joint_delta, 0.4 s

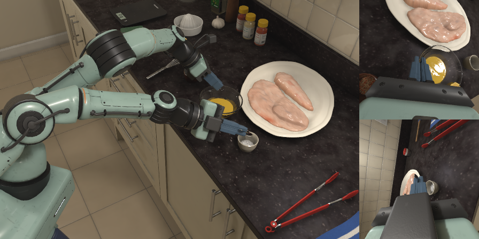R joints -71 75 -43 60 129 -18 -38, 534 327 1040, 88 27 -40, -15 -64 -76, 1. L joints -1 43 -79 89 92 57 98, 428 583 970, 65 13 -75, 37 -92 16, 5. Torso joints 340. Camera 551 -339 1722, -19 68 -70, 96 26 0

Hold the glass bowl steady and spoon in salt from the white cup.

R508509517479509469489499 L500501500499499500502495
